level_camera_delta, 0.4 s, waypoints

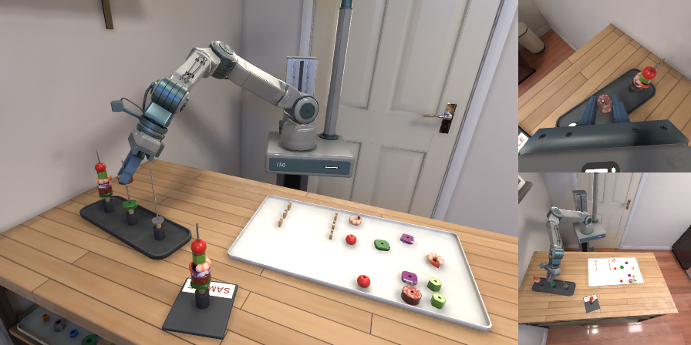R -320 322 653, -51 82 -26, -45 0 89, 27. Camera 471, 1 42 91, 100 -3 0

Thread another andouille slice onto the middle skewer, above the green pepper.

R500551500500500500499
